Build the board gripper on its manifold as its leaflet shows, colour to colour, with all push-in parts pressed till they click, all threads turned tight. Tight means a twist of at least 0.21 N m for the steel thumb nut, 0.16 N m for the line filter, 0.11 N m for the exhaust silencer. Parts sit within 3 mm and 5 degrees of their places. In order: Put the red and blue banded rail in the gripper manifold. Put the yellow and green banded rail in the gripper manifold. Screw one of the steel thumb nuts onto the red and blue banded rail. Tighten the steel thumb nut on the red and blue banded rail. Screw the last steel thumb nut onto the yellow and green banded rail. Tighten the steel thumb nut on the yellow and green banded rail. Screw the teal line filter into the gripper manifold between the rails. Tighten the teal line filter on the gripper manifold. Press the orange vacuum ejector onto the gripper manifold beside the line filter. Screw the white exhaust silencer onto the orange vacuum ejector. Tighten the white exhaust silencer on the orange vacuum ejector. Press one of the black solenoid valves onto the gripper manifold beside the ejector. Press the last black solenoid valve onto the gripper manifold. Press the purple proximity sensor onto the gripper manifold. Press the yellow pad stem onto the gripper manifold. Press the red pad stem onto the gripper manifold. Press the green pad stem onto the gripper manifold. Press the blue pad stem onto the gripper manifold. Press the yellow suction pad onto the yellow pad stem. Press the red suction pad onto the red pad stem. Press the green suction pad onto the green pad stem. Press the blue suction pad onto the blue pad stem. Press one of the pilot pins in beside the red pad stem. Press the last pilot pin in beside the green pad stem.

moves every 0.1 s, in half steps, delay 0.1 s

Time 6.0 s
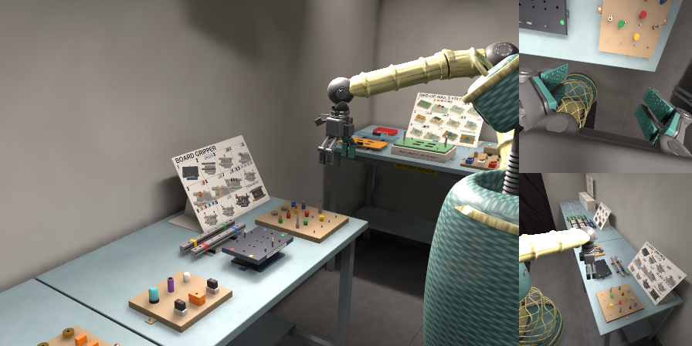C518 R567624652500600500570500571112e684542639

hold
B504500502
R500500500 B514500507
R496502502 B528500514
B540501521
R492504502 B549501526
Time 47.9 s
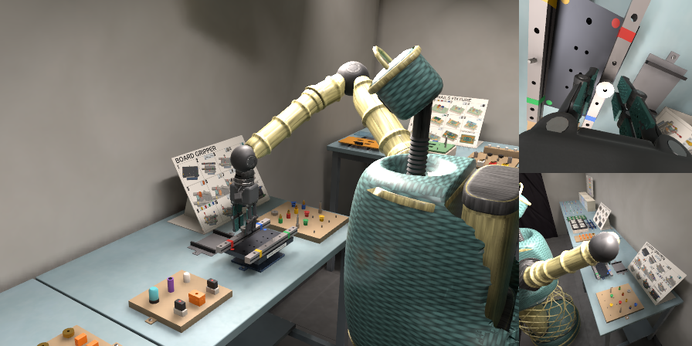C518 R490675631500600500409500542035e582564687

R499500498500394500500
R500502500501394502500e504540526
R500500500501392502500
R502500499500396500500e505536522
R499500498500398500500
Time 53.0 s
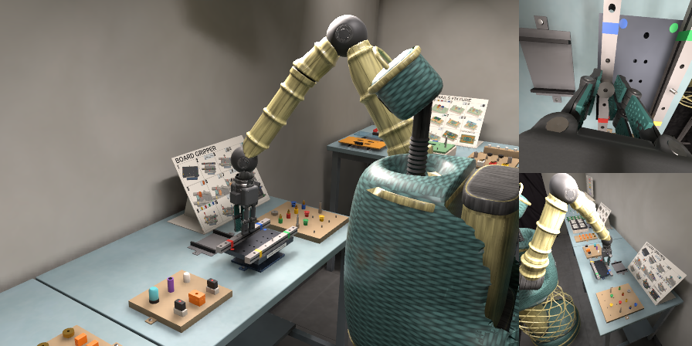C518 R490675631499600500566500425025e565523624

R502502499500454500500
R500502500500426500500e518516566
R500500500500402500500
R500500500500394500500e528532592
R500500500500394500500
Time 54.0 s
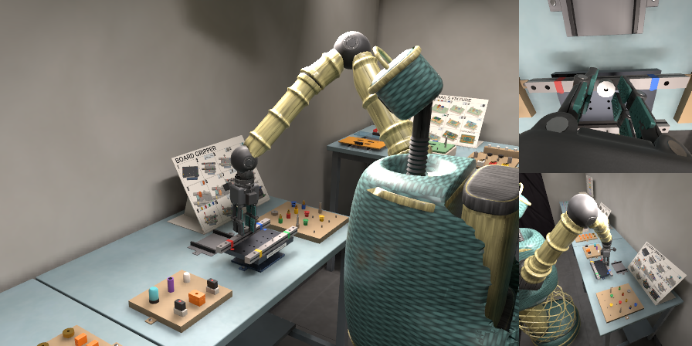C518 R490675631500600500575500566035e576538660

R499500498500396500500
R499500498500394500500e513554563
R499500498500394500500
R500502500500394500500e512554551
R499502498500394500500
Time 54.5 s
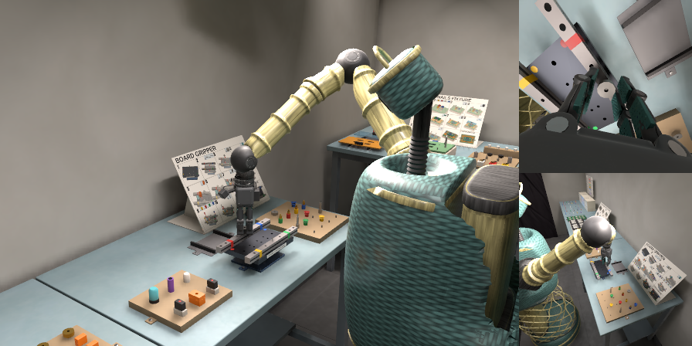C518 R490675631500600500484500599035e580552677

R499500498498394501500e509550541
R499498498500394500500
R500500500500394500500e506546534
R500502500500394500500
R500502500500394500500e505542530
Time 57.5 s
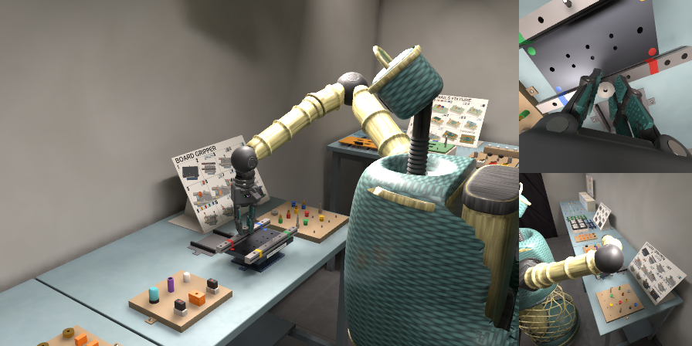C518 R490675631499600500401499483023e583572693

R499500498499606498500e494462473
R499500498502606499500e493462471
R499498498502606499500
R499498498499608498500e491454465
R499498498499608498500
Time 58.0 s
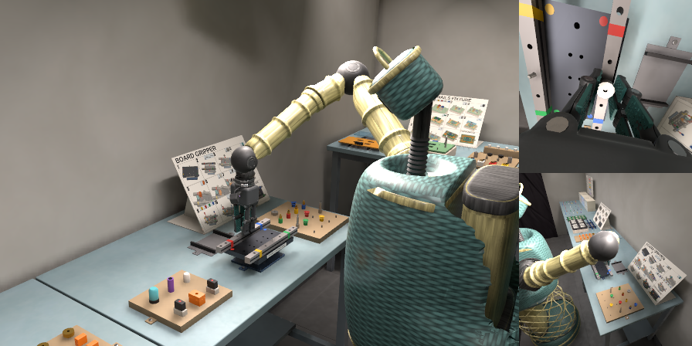C518 R490675631500600500433500575023e582562686

R499498498500606500500e491452457
R499498498502606499500
R499498498500608500500e488450449
R499498498500606500500
R499498498499606498500e485450438
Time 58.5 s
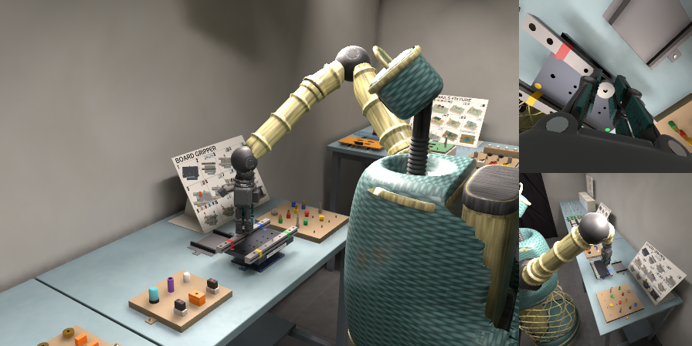C518 R490675631499600500529501596023e579549674

R499498498499608498500e484450434
R499498498502608499500e481450426
R499498498502608499500
R499498498502606499500e477452417
R499498498502606499500
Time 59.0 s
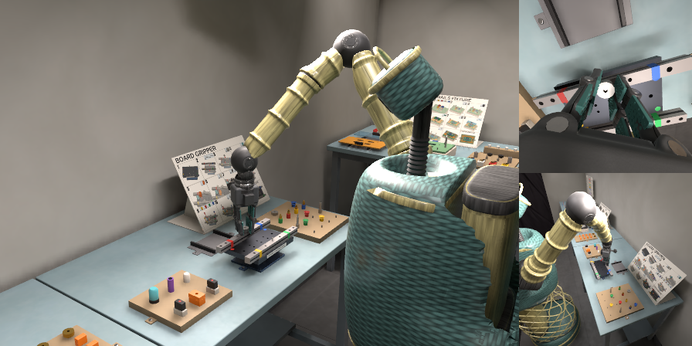C518 R490676631500600500597501526023e574535655

R499498498500606500500
R500498500499606498500e475468411
R500496500501594497500
R500496500502578499500e481480431
R500496500502550499500
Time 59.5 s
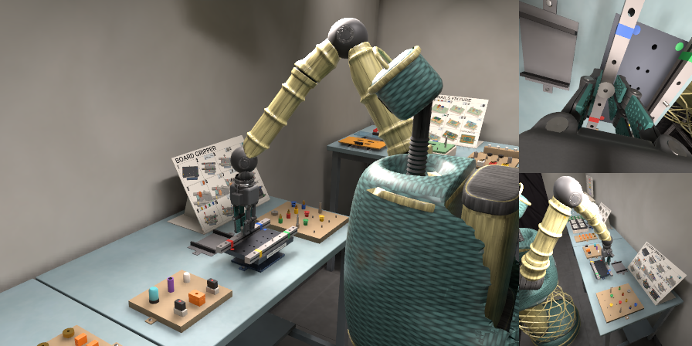C518 R490676631500600499577500436023e567526632

hold
R500496500500504500500
hold
R500496500500500500512
hold
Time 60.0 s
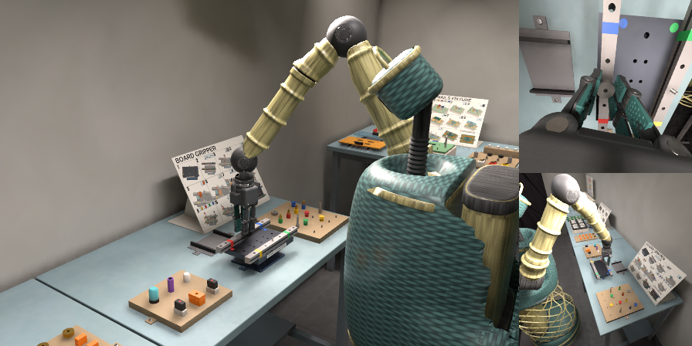C518 R490676631500600499566500425023e565524626

hold
R501500497500482500500
R499502498500460500500
R500502500500434500500e517516555
R500500500500410500500e525524580
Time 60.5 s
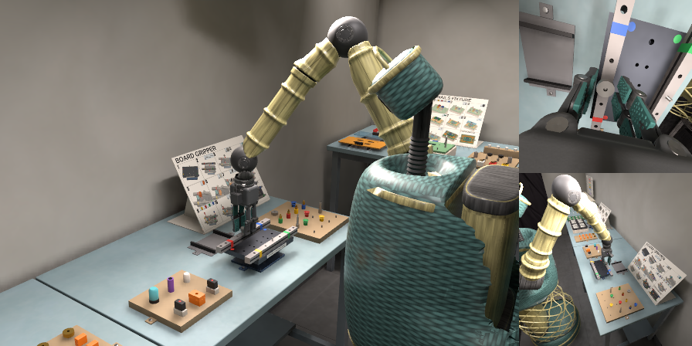C518 R490675631500600500580500440035e566525629

R502500499500396500500
R500500500500394500500e525536589
R499500498500394500500
R500500500500394500500e525546587
R500502500498394501500
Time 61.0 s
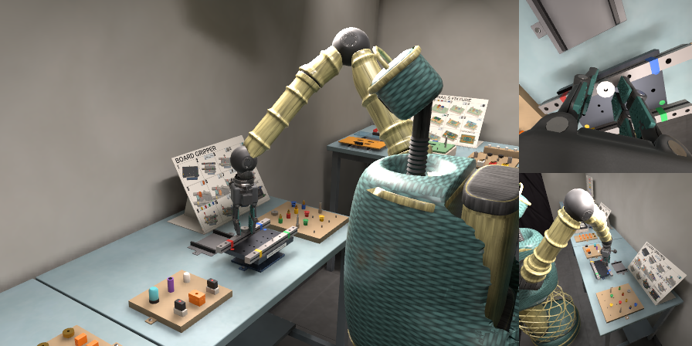C518 R490675631500600500594500534035e573533652

R500500500498394501500e520552578
R499500498501394502500e517552570
R499500498501394502500
R499502498500394500500e514554559
R500500500500394500500
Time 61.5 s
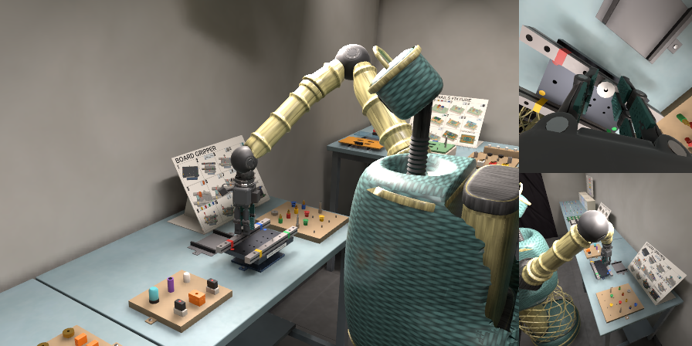C518 R490675631500600500521500598035e578547672

R500500500500394500500e511552549
R499500498500392500500
R499502498500394500500e507550542
R499500498500394500500
R500500500500394500500e506544534
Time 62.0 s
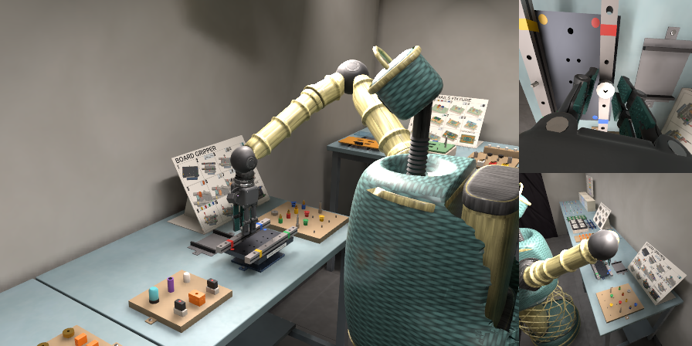C518 R490675631500600500428500569035e581561685

R500500500500392500500
R499502498500394500500e504542528
R499500498500394500500
R500500500500396500500e505538524
R500500500500396500500
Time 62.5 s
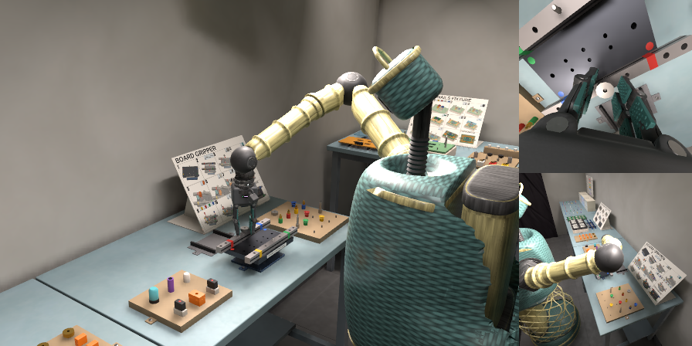C518 R490675631500600500403500475035e583572693

R500502500498398501500e504534520
R499500498500398500500
R499500498500400500500e500530515
R501500497500398500500
R500500500500406500500e505528515
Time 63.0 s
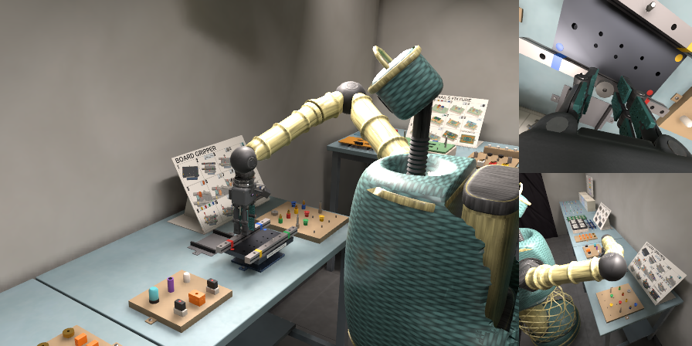C518 R490675631500600500466500406035e583581697

R500500500500418500500
R499500498500440500485
R499500498500472500500
hold
R499500498500500500500
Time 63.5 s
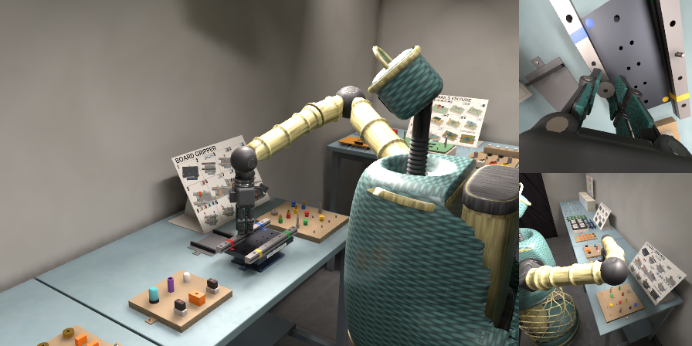C518 R490675631500600500519500402024e583585700

hold
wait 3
R499500498500522500490e501502502
R499500498500550500500
R499500498500574500500
R499500498500594500500e501476489
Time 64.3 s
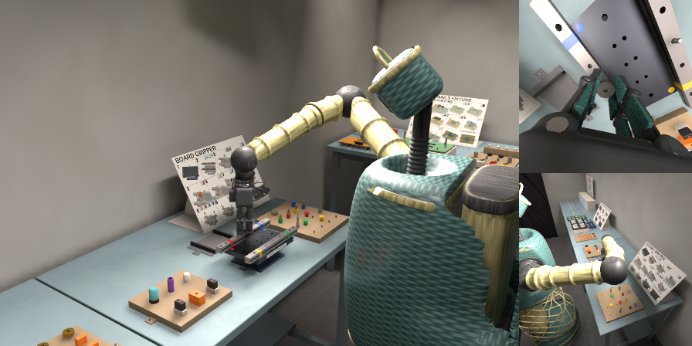C518 R490675631500600500494500400023e583585699

R499500498500600500500
R499500498500602500500e498472486
R499500498500602500500
R499500498500602500500e497470484
R499500498500602500500
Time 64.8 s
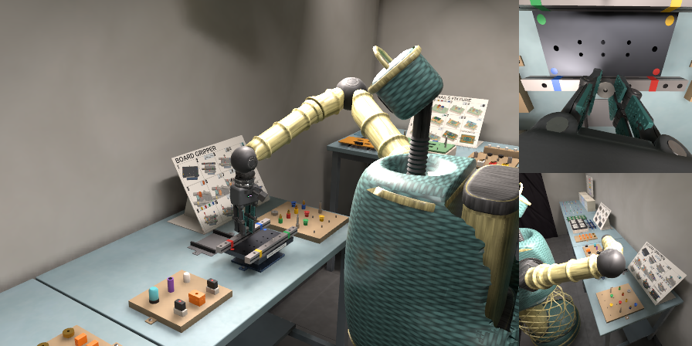C518 R490675631500600500415500447023e583577696

R499500498500604500500e496468480
R499500498500606500500
R499500498499606498500e494464475
R499500498499606498500
R499500498499606498500e493460471
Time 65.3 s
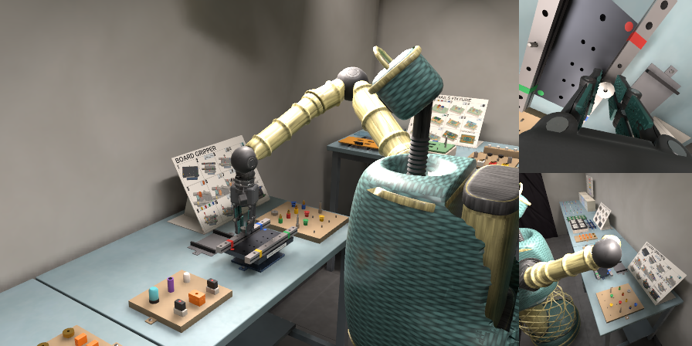C518 R490676631500600500409500542023e582568690

R499500498499608498500e492458469
R499500498499608498500e491456463
R499500498501602497500e490456461
R499500498501592497500
R499500498500578500500e491464465
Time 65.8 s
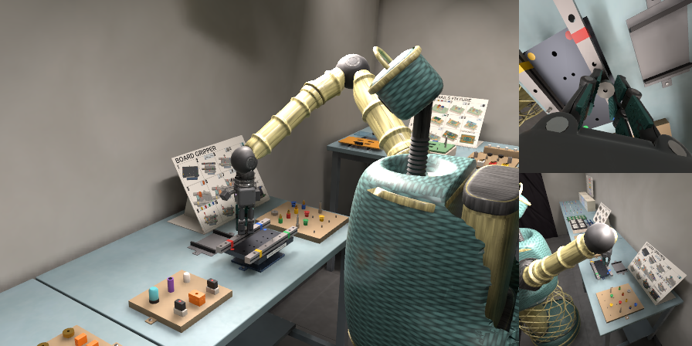C518 R490676631500600500485500599023e580556681

R499500498500564500500
R499498498500550500500
R499498498500536500500e497484484
R499498498500522500500
hold
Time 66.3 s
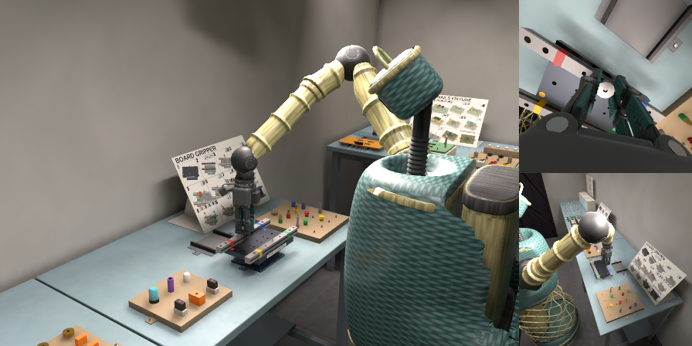C518 R490676631500600500535500594023e579548673

hold
R499498498500512500500
R499498498500524500500
R499498498500532500500
R499498498500534500500e495486483
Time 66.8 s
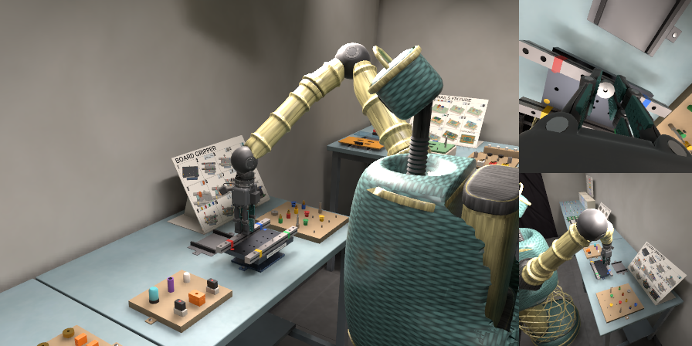C518 R490676631499600500547500588023e578546671

R499498498500522500500
hold
hold
R499498498500512500500
R499498498500526500500
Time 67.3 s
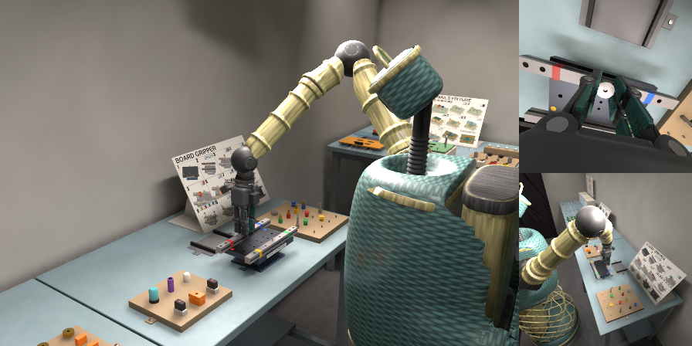C518 R490676631499600500560500580023e577544668

R499498498499534498500
R499498498499534498500e496486480
R499498498500522500500
hold
hold
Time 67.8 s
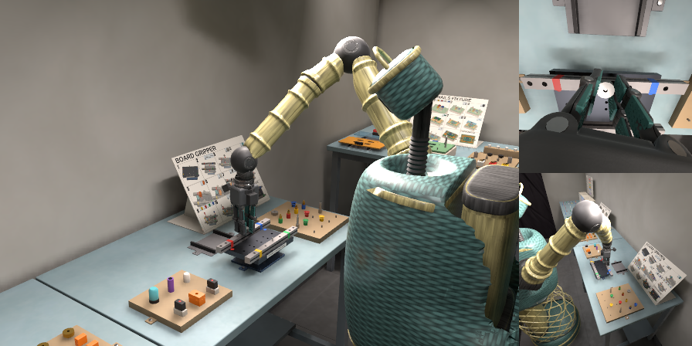C518 R490676631500600500577500564023e576541663

R499498498500514500500
R499498498500526500500
R499498498500534500500e494486479
R499498498500536500500
R499498498500524500500
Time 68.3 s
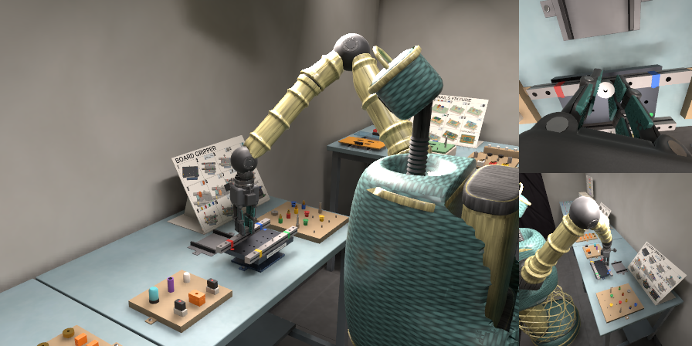C518 R490676631500600500588500547022e575538660

hold
hold
R499498498500508500500
R499498498500516500500
R499498498500520500500e499494490
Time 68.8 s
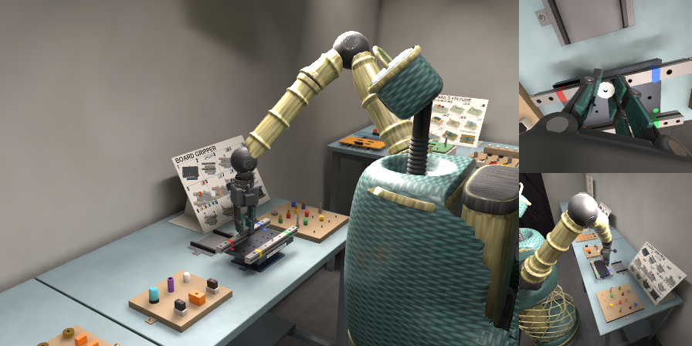C518 R490676631500600500592500538022e574536657

R499498498500520500500
R499498498500514500500
hold
R499498498500504500500
hold
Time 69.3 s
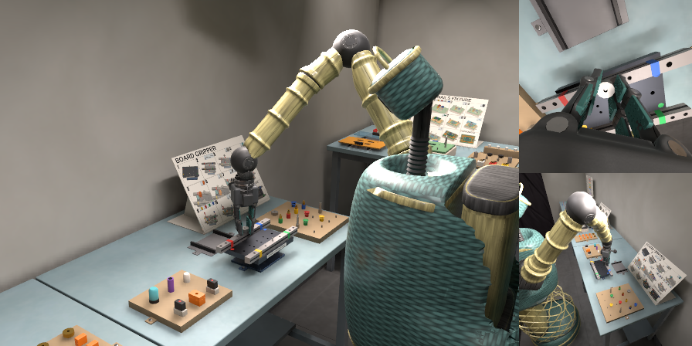C518 R490676631500600500596500528022e574535655

R499498498500502500513
hold
hold
hold
hold
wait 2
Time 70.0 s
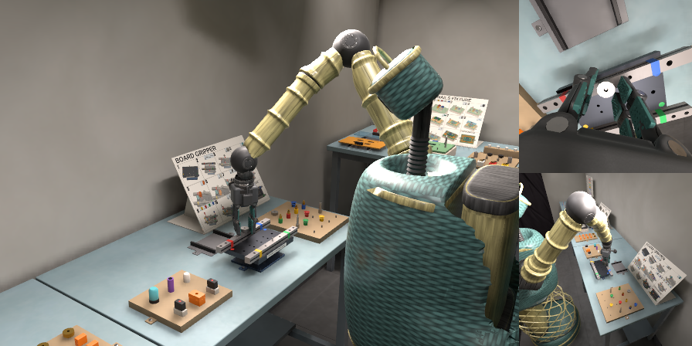C518 R490676631500600500596500527035e574535654

R500488500
R501478502500498500500
R505466511500492500500
R509462522500486500500e542500527
R515466541500478500500e551510543
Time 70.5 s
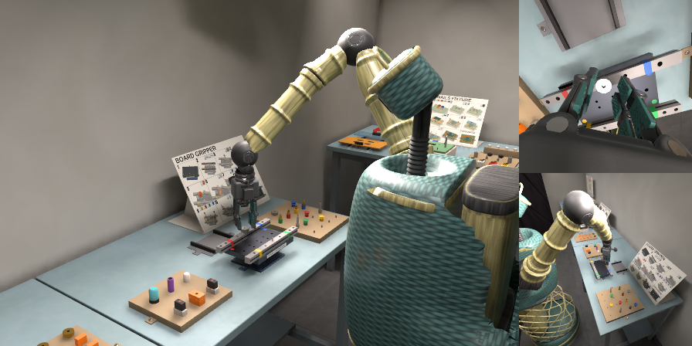C518 R491670632500600500595500531035e577534655

R520474557500468500500e556518554
R522484564500464500500e556526558
R524494566500464500500e553530557
R524500566502464499500e550534554
R525504568502464499500
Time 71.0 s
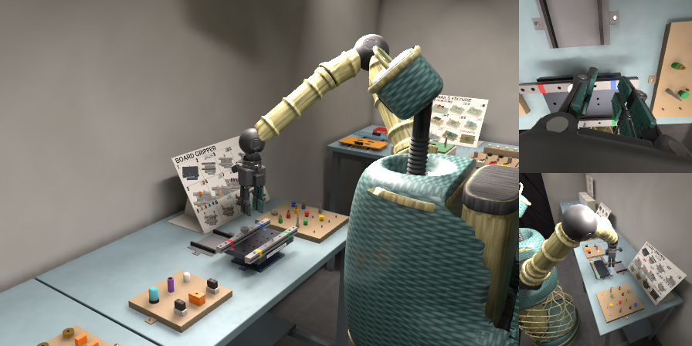C518 R496665649499600500581501558035e593539670

R523508568500464500500
R523512568500462500500
R523514566502462499500e541540544
R524514564502464499500e541542544
R524516566502464499500e540540540
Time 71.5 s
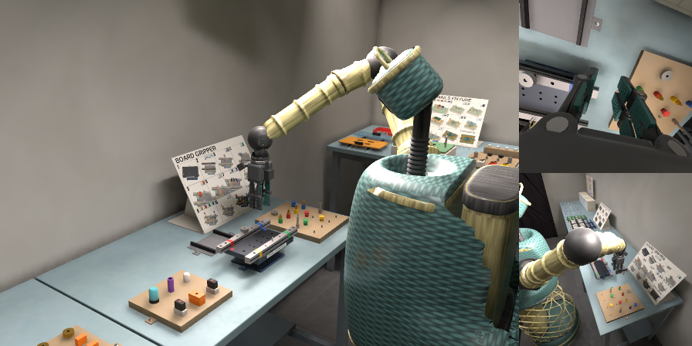C518 R503668667499600500556501583035e606550683

R523518566500464500500e538540536
R522520564500464500500e535542533
R522522564502464499500e535542531
R524522564502464499500e534540527
R523524562502464499500e533540525
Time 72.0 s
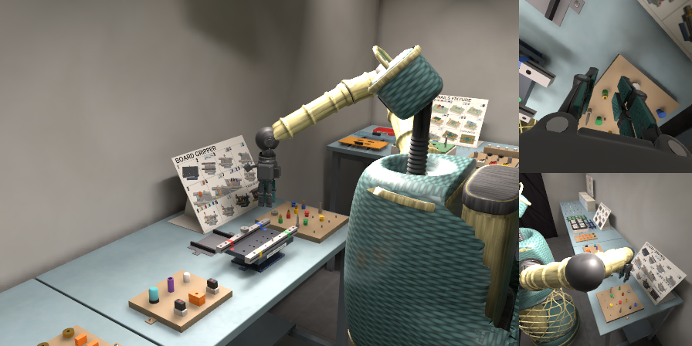C518 R510673686500600500524500597035e617562693

R523528560502462499500
R520530559500464500500
R516530552500466500500
R514528540502468499500
R510524524502476499500e510526514
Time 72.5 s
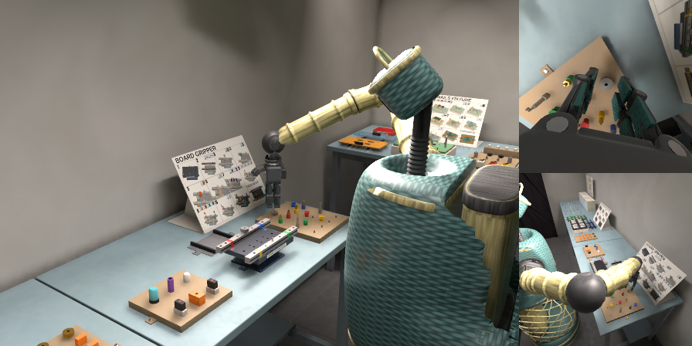C518 R515681702500600499490501599035e624572700

R503516510501486502500
R501508504501492502500
R500502500
hold
hold
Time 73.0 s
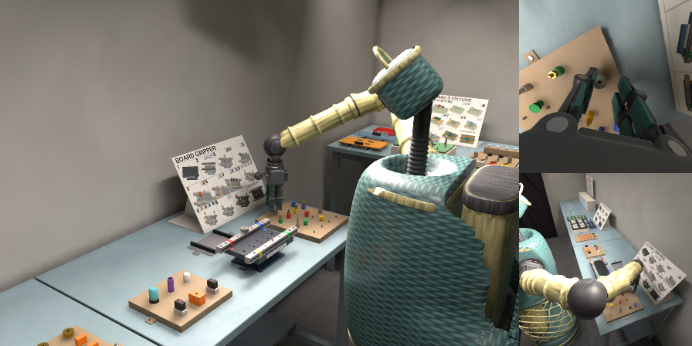C518 R516684704500600500479500598035e626577702

R503510489
R504522480
R504526484
R500524494
R499516498
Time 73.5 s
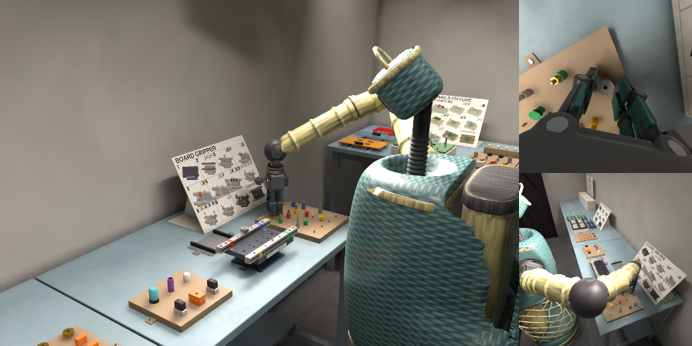C518 R517689701500600500480500598035e625577702

hold
hold
R501498497500500500464
hold
R500500500
